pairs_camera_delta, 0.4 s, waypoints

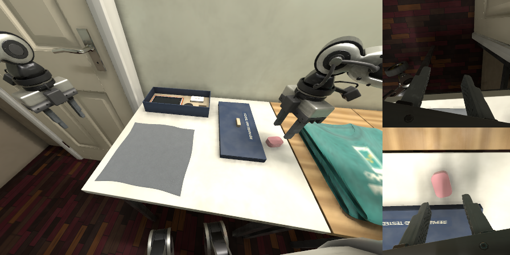R 293 3 405, 0 70 72, 8 71 -70, 48. L -399 -28 427, 1 69 72, 43 -65 62, 47. Base. Head -6 46. Camera 382, 0 -70 -72

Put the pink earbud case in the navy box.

R: position x=+5 y=-4 z=+6 rotation rx=+0.3 ry=-1.2 rz=-1.3 grip=+3 | L: position x=+0 y=+0 z=+0 | base forward=+0 left=+0 turn_left=+0.0
